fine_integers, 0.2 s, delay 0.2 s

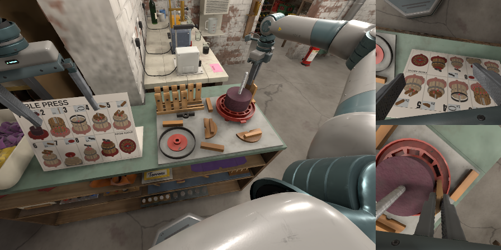R 579 -634 179, 0 0 -100, 24 -97 0, 11. L 520 143 334, 0 0 -100, 0 100 0, 128. Base. Camera 125 -36 609, 58 -28 -76, -44 -90 0
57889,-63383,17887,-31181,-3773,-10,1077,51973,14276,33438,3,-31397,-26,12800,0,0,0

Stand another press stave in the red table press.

57945,-63399,16825,-31179,-3778,-29,0,51965,14280,33442,5,-31394,-22,12800,-6,-14,-3
